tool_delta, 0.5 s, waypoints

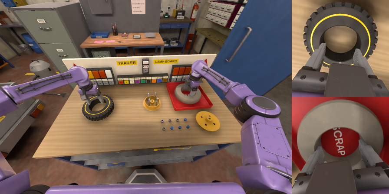R 321 523 526, 0 100 1, -11 -1 99, 88. L -325 488 399, 0 100 0, 100 0 9, 70. Base. Head -1 48. Camera 569, 0 74 67, 100 0 0

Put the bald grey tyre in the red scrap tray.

R500500485501500500481 L501500523 B500500500
